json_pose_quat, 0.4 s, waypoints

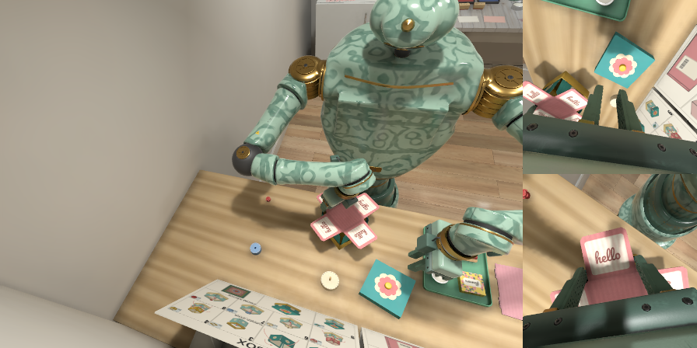R 333 -95 101, -19 -21 -96, -73 68 0, 73. L 489 118 162, 1 -30 -95, 100 0 1, 22. Base. Camera 804 -59 859, -54 -31 -78, -33 93 -14
{"right": {"position": [0.333, -0.095, 0.101], "rotation": [0.132, 0.396, -0.907, 0.056], "gripper": 0.073}, "left": {"position": [0.489, 0.118, 0.162], "rotation": [0.109, 0.698, 0.700, -0.105], "gripper": 0.022}, "base": [0.000, 0.000, 0.000]}

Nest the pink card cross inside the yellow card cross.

{"right": {"position": [0.333, -0.095, 0.100], "rotation": [0.132, 0.392, -0.909, 0.056], "gripper": 0.085}}
